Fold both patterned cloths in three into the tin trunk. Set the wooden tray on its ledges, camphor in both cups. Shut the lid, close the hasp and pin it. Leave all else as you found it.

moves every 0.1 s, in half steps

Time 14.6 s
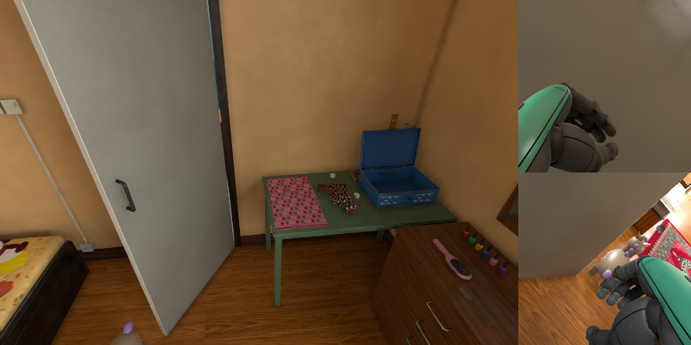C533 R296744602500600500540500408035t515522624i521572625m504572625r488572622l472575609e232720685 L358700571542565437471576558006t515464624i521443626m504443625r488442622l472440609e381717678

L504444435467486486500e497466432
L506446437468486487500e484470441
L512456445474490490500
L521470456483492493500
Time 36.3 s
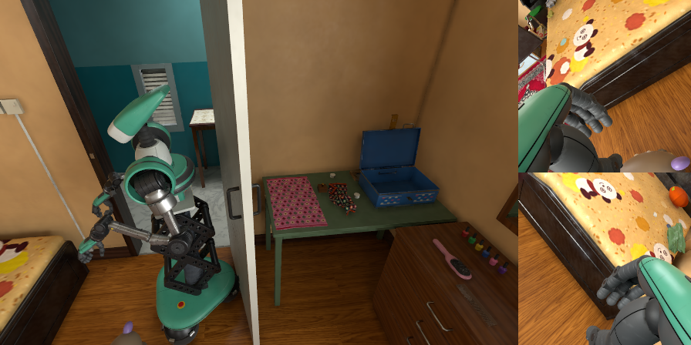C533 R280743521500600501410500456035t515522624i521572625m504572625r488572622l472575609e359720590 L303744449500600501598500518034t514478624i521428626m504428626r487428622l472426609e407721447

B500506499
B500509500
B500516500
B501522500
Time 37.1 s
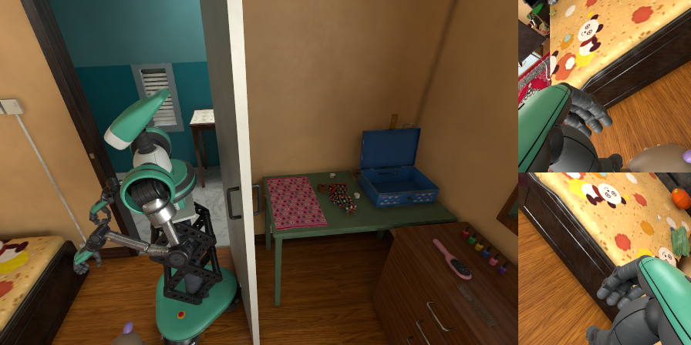C533 R284744506500600500410500456035t515522624i521572625m504572625r488572622l472575609e364720573 L307743434500600500598500518034t514478624i521428626m504428626r487428622l472426609e412721431

B502547500
B501552500
B501556500
B502558500
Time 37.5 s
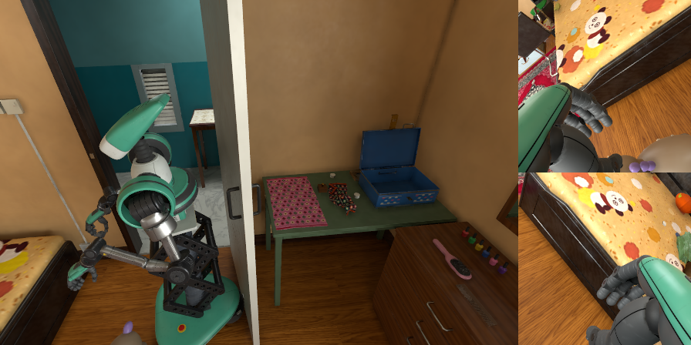C533 R290744486500600500410500456035t515522624i521572625m504572625r488572622l472575609e370720553 L313743414500600500598500518034t514478624i521428626m504428626r487428622l472426609e418721410

B502560500
B502563500
B502565500
B503566500
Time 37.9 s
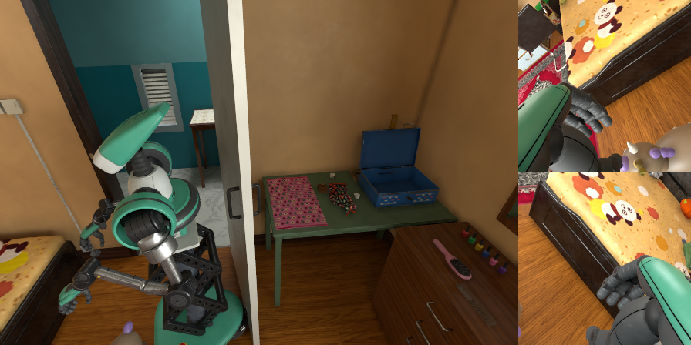C533 R296744464500600500410500456035t515522624i521572625m504572625r488572622l472575609e377720528 L320743392500600500598500518034t514478624i521428626m504428626r487428622l472426609e425721385

B502566500
B502566500
B502565500
B502564500
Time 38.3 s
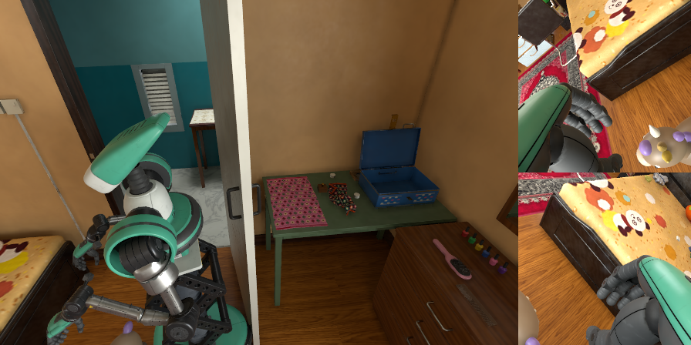C533 R305744434500600500410500456035t515522624i521572625m504572625r488572622l472575609e385720502 L328743362500600501598500518034t514478624i521428626m504428626r487428622l472426609e433721359

B502562500
B502560499
B502557499
B502554500
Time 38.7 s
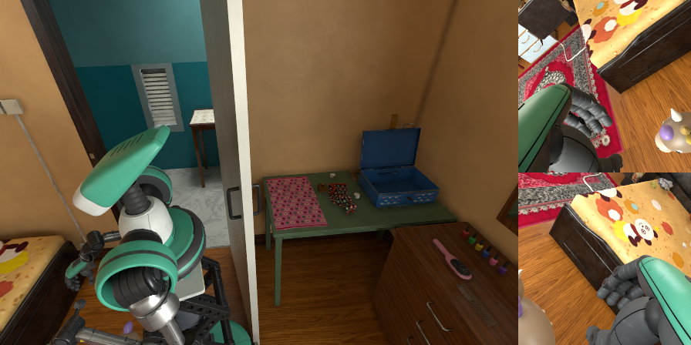C533 R311744413500600500410500457035t515522624i521572625m504572625r488572622l472575609e392720478 L334743341500600501598500518034t514478624i521428626m504428626r487428622l472426609e439721335

B502550500
B501546500
B501542500
B501537500
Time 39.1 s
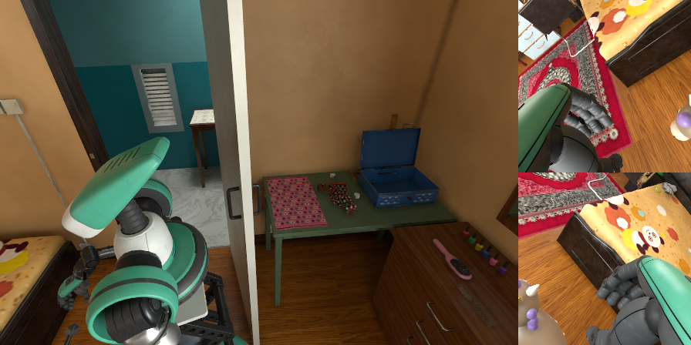C533 R317744391500600500410500457035t515522624i521572625m504572625r488572622l472575609e397720459 L341743319500600501598500518034t514478624i521428626m504428626r487428622l472426609e445721316

B501531500
B501525500
B501520500
B501515500
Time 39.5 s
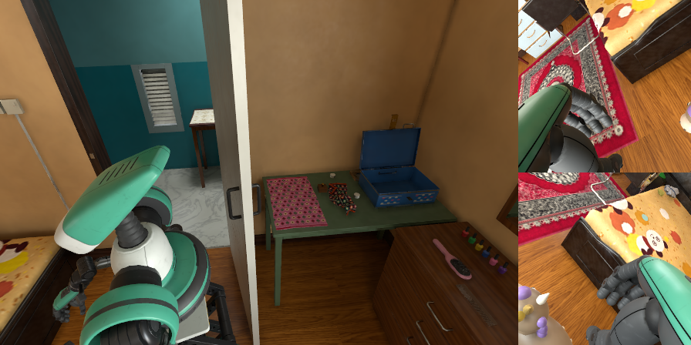C533 R320744381500600500410500457035t515522624i521572625m504572625r488572622l472575609e400720448 L344743308500600501598500518034t514478624i521428626m504428626r487428622l472426609e448721305

B500509500
hold
B497504496
B493508492
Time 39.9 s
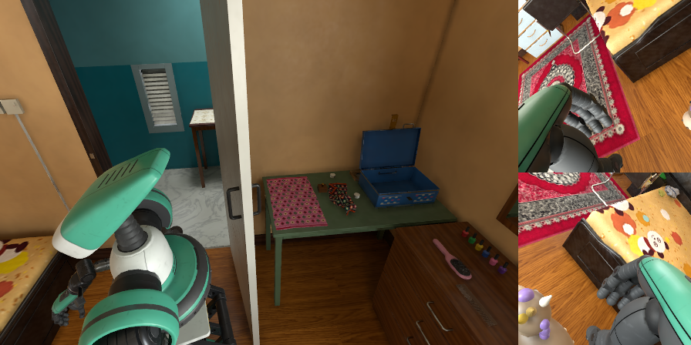C533 R321744379500600500410500457035t515522624i521572625m504572625r488572622l472575609e402720445 L344743306500600501598500517034t514478624i521428626m504428626r487428622l472426609e449721302

B487514487
B483520483
B480525478
B477529474
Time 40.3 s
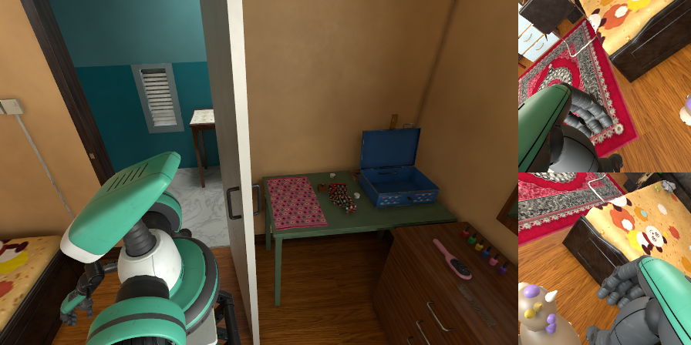C533 R331744378500600500408500461035t515522624i521572625m504572625r488572622l472575609e414720441 L350743304500600501599500513034t514478624i521428626m504428626r487428622l472426609e454721296

B474533471
B471536468
B469538466
B468540465
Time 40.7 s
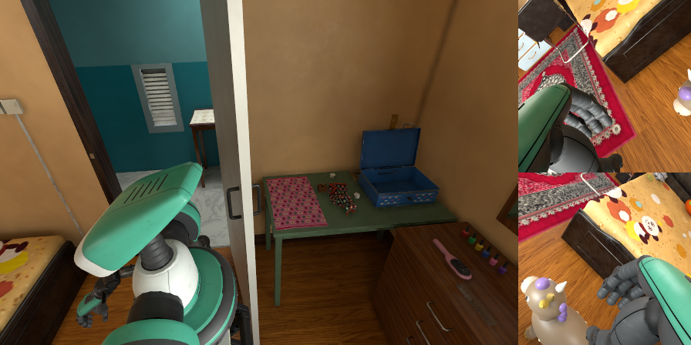C533 R347744375500600500405500470035t515522624i521572625m504572625r488572622l472575609e436720430 L360743301500600500600500504034t514478624i521428626m504428626r487428622l472426609e463721282

B468541464
B468541464
B468540465
B470538467
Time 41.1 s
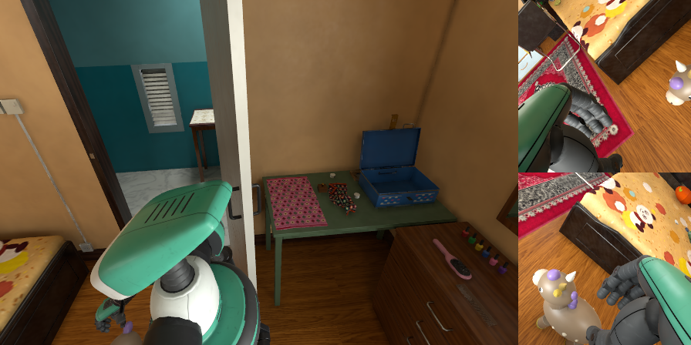C533 R366744370500600500402500480035t515522624i521572625m504572625r488572622l472575609e460720416 L371743294500600501600500493034t514478624i521428626m504428626r487428622l472426609e471721266

B472535469
B474532472
B477528475
B481523479
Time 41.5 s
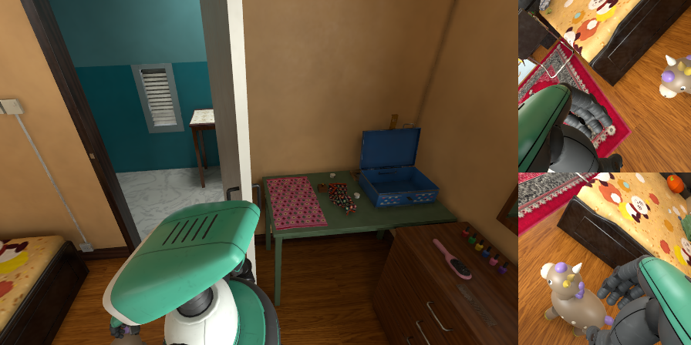C533 R379744365500600500401500487035t515522624i521572625m504572625r488572622l472575609e478720402 L378743289500600501599500486034t514478624i521428626m504428626r487428622l472426609e476721252

B485518484
B489513489
B494508493
B497501494
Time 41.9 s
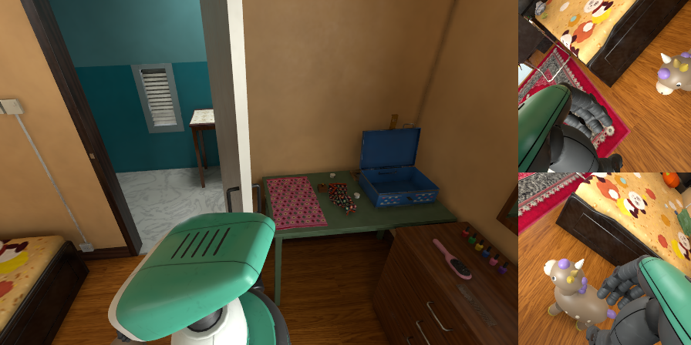C533 R387743362500600500400500492035t515522624i521572625m504572625r488572622l472575609e485720396 L383743286500600501598500481034t514478624i521428626m504428626r487428622l472426609e479721246

B497495485
B492488470
B488482453
B484477441
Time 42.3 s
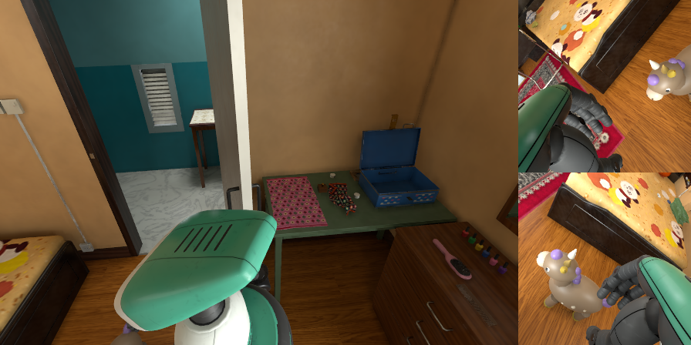C533 R393744373500600500400500500035t515522624i521572625m504572625r488572622l472575609e494720399 L383744298501600501596500473034t514478624i521428626m504428626r487428622l472426609e476721250

B482475433
B481474430
B482475433
B484478441
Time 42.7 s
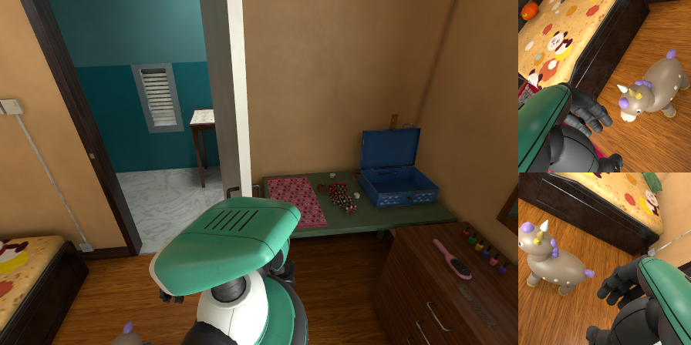C533 R414744398500600500402500519035t515522624i521572625m504572625r488572622l472575609e518720404 L389743326500600500589500455034t514478624i521428626m504428626r487428622l472426609e471721261

B487482454
B492488469
hold
B499499496
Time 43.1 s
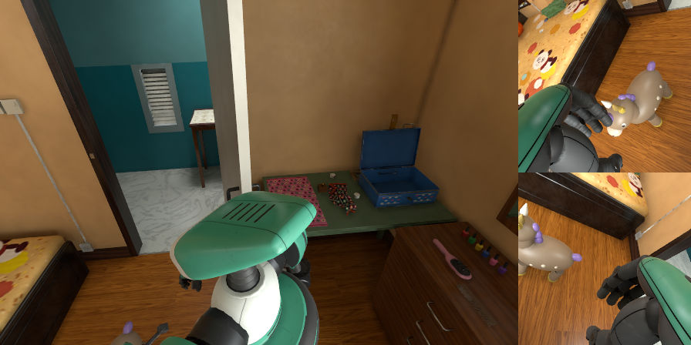C533 R426744408499600500404500528035t515522624i521572625m504572625r488572622l472575609e530720404 L395743339500600500585500447034t514478624i521428626m504428626r487428622l472426609e469721266

B500499498
B499498496
B499498495
B498497493
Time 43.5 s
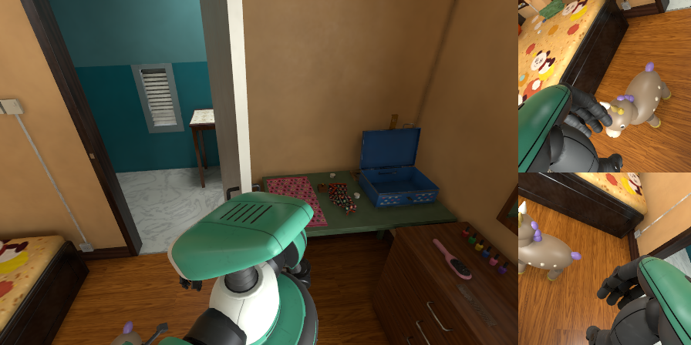C533 R427744409500600500404500529035t515522624i521572625m504572625r488572622l472575609e531720404 L395743341500600500584500446034t514478624i521428626m504428626r487428622l472426609e469721267

B498496491
B497496489
B497496488
B496495487
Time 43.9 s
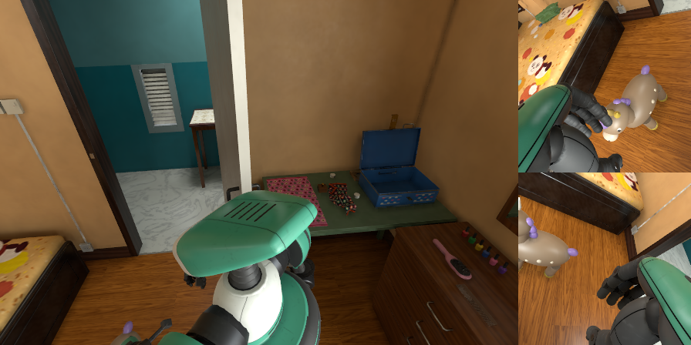C533 R431744412500600500405500532035t515522624i521572625m504572625r488572622l472575609e535720404 L397743344500600500582500443034t514478624i521428626m504428626r487428622l472426609e468721269

B496494485
B496494484
B496494484
B496493483
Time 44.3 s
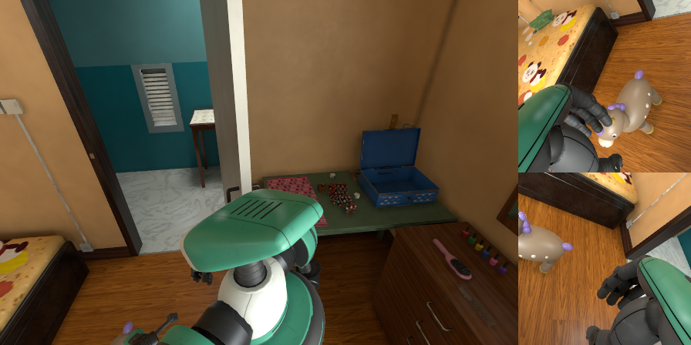C533 R437744416500600500407500536035t515522624i521572625m504572625r488572622l472575609e540720403 L400743350500600500580500440034t514478624i521428626m504428626r487428622l472426609e468721271

B496493482
B495493482
B495493482
B495493481
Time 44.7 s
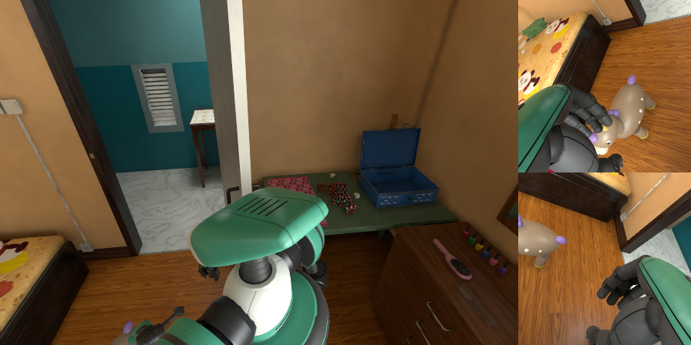C533 R444744421500600500409500541035t515522624i521572625m504572625r488572622l472575609e547720403 L403743357500600500577500436034t514478624i521428626m504428626r487428622l472426609e468721275

B495493481
B495493482
B496493483
B496494484
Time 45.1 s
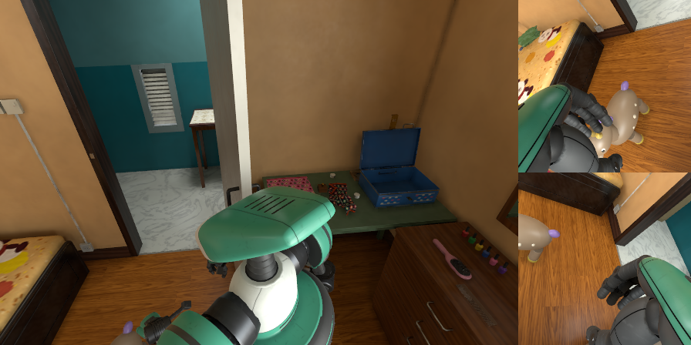C533 R452744425500600500411500546035t515522624i521572625m504572625r488572622l472575609e553720401 L408743363500600500573500432034t514478624i521428626m504428626r487428622l472426609e467721278

B496494484
B496494485
B497495487
B497495488
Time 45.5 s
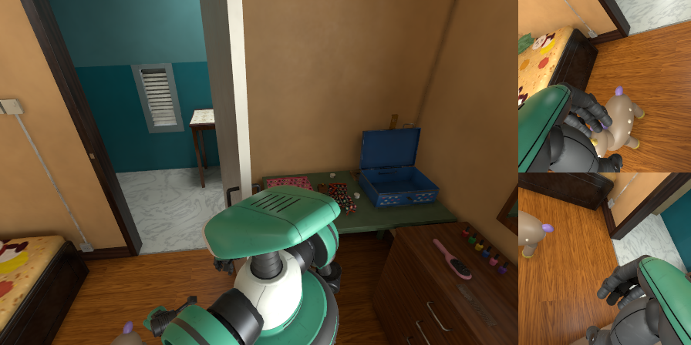C533 R458744428500600500413500550035t515522624i521572625m504572625r488572622l472575609e558720400 L411743368500600500570500429034t514478624i521428626m504428626r487428622l472426609e467721280

B497496489
B498496491
B498497492
B498498494
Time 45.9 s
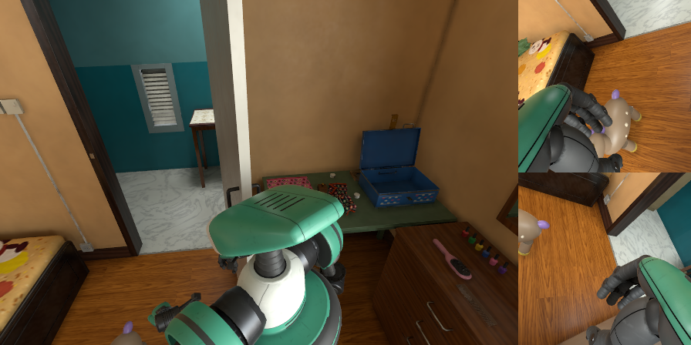C533 R462744430500600500415500552035t515522624i521572625m504572625r488572622l472575609e562720399 L414743372500600500568500427034t514478624i521428626m504428626r487428622l472426609e467721282

B499499496
B500499498
hold
B500500499
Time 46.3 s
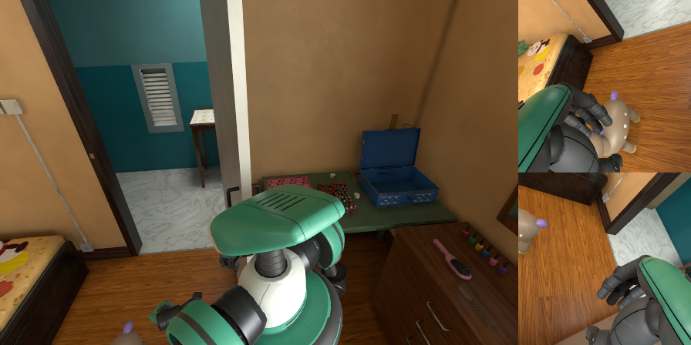C533 R463744431500600500415500553035t515522624i521572625m504572625r488572622l472575609e563720399 L414743373500600500568500426034t514478624i521428626m504428626r487428622l472426609e467721283

B500500499
B499499498
B499499498
B499499497
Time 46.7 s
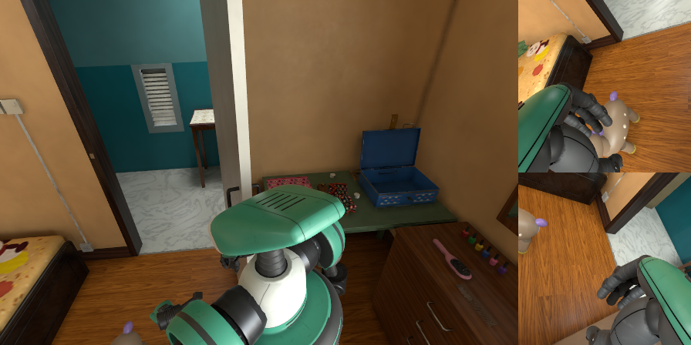C533 R464744431500600500415500553035t515522624i521572625m504572625r488572622l472575609e563720399 L415743373500600500567500426034t514478624i521428626m504428626r487428622l472426609e467721283

B499499497
B499498496
B499498495
B499498495
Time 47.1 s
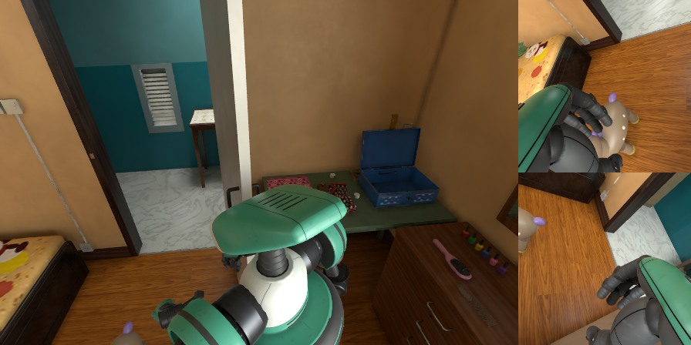C533 R466744432500600500416500554035t515522624i521572625m504572625r488572622l472575609e565720398 L416743374501600500566500425034t514478624i521428626m504428626r487428622l472426609e467721284

B499498494
B498497494
B498497493
B498497493
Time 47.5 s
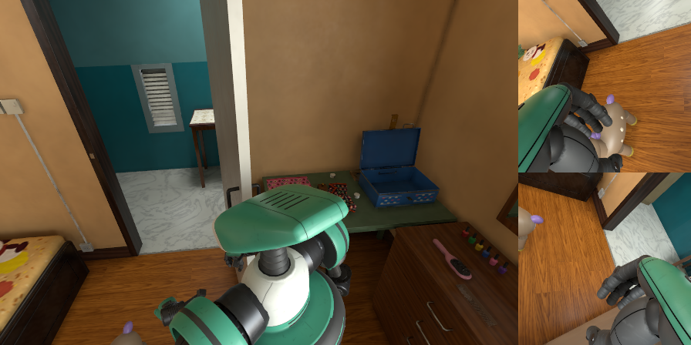C533 R468744433500600500417500556035t515522624i521572625m504572625r488572622l472575609e567720398 L417743376501600500565500424034t514478624i521428626m504428626r487428622l472426609e468721285

B498497492
B498497492
B498497492
B498497492
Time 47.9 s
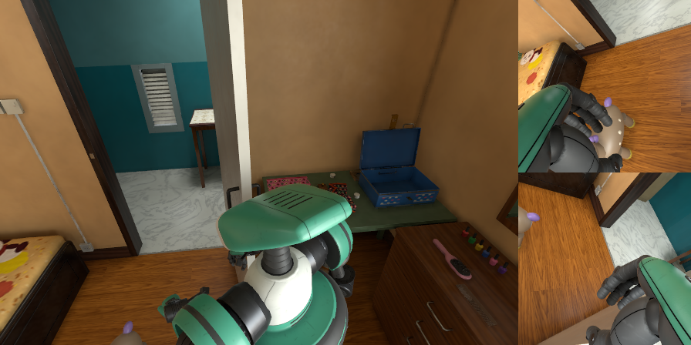C533 R471744434500600500418500557035t515522624i521572625m504572625r488572622l472575609e569720397 L420743379500600500563500423034t514478624i521428626m504428626r487428622l472426609e468721286

B498497491
B498497491
B498496490
B497496490
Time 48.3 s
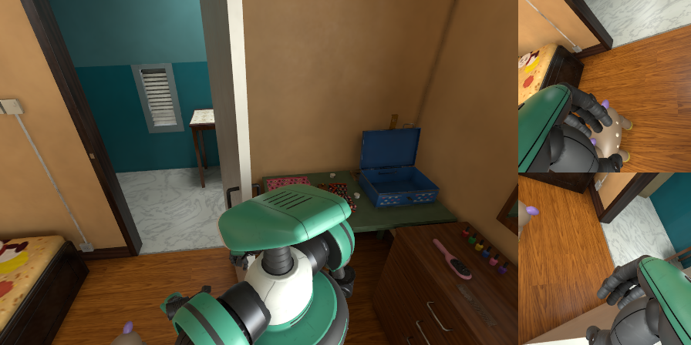C533 R473744434504600501418502558035t515522624i521572625m504572625r488572622l472575609e570721397 L421744381501600500561500421034t514478624i521428626m504428626r487428622l472426609e468721287

B497496490
R512498503499502504500 B502506513
R515498506 B504511526
hold
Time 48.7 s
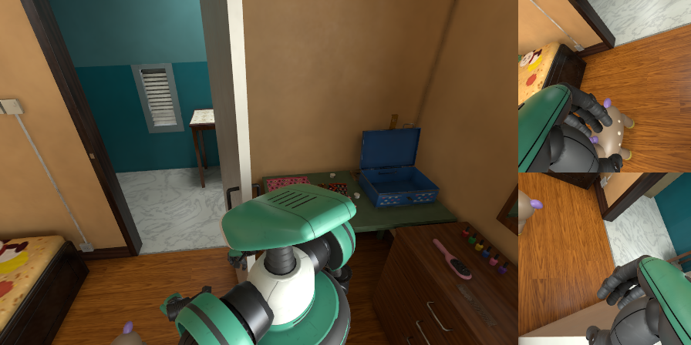C533 R471744433508600503416505555035t515522624i521572625m504572625r488572622l473575609e565721399 L421743379500600500563500423034t514478624i521428626m504428626r487428622l472426609e467721285

hold
hold
hold
hold
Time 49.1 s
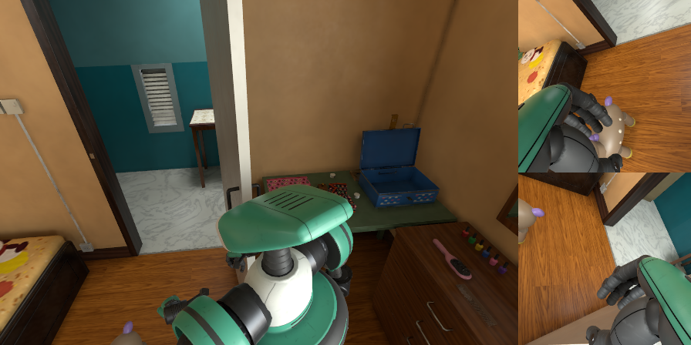C533 R470744432504600501417503555035t515522624i521572625m504572625r488572622l472575609e566721398 L420743378500600500564500423034t514478624i521428626m504428626r487428622l472426609e468721285

hold
hold
hold
hold
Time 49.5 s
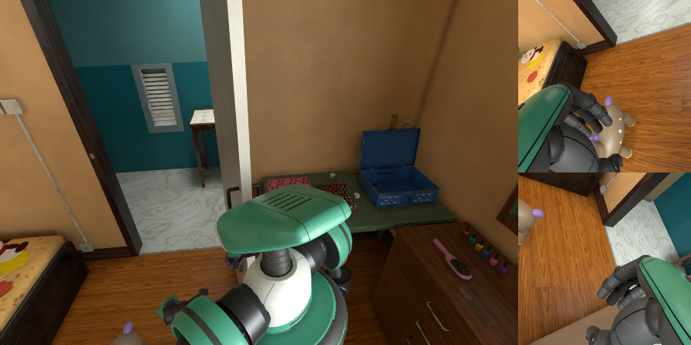C533 R469744432504600501417502555035t515522624i521572625m504572625r488572622l472575609e566721398 L419743377501600500564500423034t514478624i521428626m504428626r487428622l472426609e468721285

hold
hold
hold
hold
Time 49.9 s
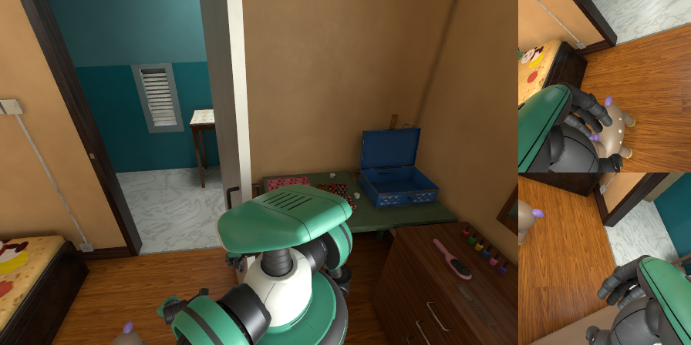C533 R470744432504600501417502555035t515522624i521572625m504572625r488572622l472575609e566721398 L419743377500600500564500423034t514478624i521428626m504428626r487428622l472426609e468721285

hold
hold
B496501499
B483503497
B468506494
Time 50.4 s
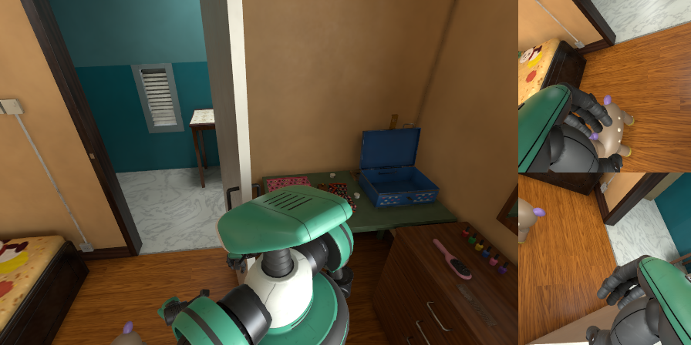C533 R472745430504600500417503556035t515522624i521572625m504572625r488572622l472575609e568721395 L421744375501600500563499423034t514478624i521428626m504428626r487428622l472426609e469721283

B457509492
B456509491
B464507493
B480504496
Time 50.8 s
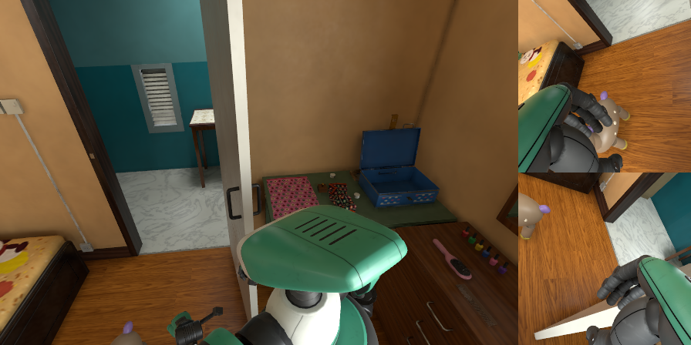C533 R485743414503600502418501557035t515522624i521572625m504572625r488572622l472575609e579721380 L434743361500600501562501421034t514478624i521428626m504428626r487428622l472426609e478721270

B494499494
B501492482
B501485467
B500480452
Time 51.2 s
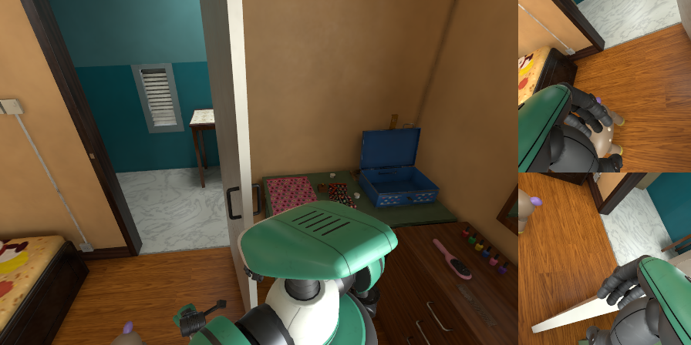C533 R492744421504600501422503563035t515522624i521572625m504572625r488572622l472575609e585721378 L437744372501600500556500417034t514478624i521428626m504428626r487428622l472426609e478721273

B500474441
B501470432
B501468427
B501469425
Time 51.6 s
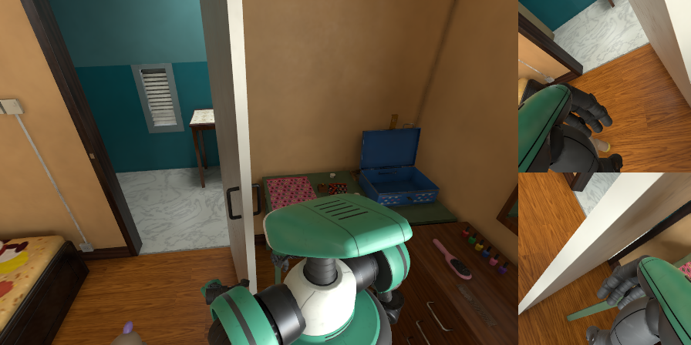C533 R517744433504600500434502575035t515522624i521572625m504572625r488572622l472575609e602721374 L454743393501600500541500409034t514478624i521428626m504428626r487428622l472426609e477721291

B500470429
B500473436
B500477447
B501483460
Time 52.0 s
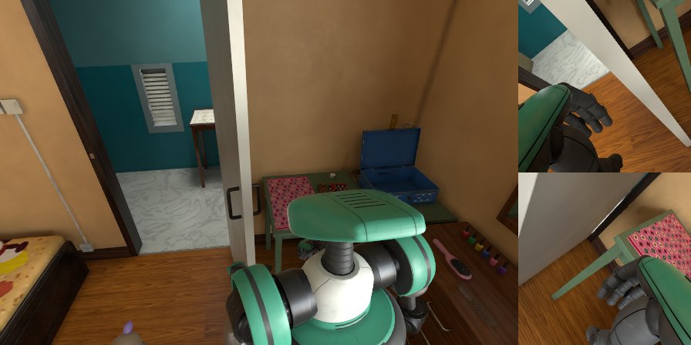C533 R548744440503600499450502587035t515522624i521572625m504572625r488572622l472575609e617721367 L478743414500600500523500403034t514478624i521428626m504428626r487428622l472426609e479721309

B501489476
hold
hold
hold
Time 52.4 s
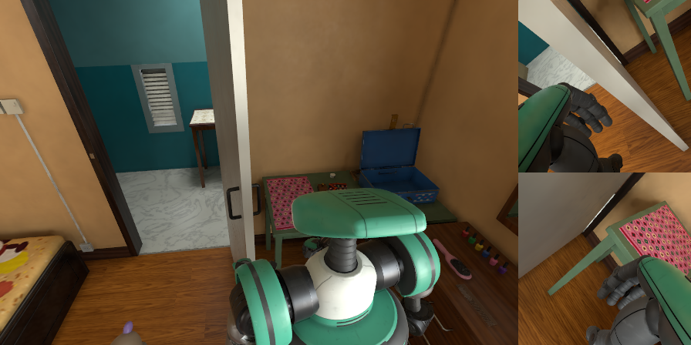C533 R552744441504600499453502588035t515522624i521572625m504572625r488572622l472575609e621721365 L481743417501600500520500402034t514478624i521428626m504428626r487428622l472426609e480721313

hold
hold
R514486510502504501500 L516498511502498501500t501499500i500502500m500502500r500502500l500502500
R529468521502508501500 L530496519505498504500t501493500i500508500m500508500r500508500l500507500
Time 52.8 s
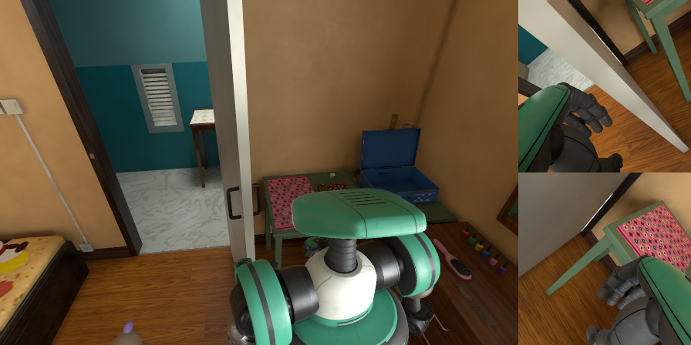C533 R552743442504600500454502589035t515522624i521572625m504572625r488572622l472575609e621721365 L482743418500600500520500402034t515478624i521429626m504429626r487428622l472426609e481721313

R546448534503512503500 L549492531509496505500t500489500i500513500m500512500r500513500l500512500
R559434546505514504500 L563492541511496505500t500489500i500511500m500511500r500511500l500512500e519510535
R566428551505516504500 L570490545511496505500t500494500l500505500e497508545
R565430550503516503500 L568490545512494508500t500497500l500503500e486506548
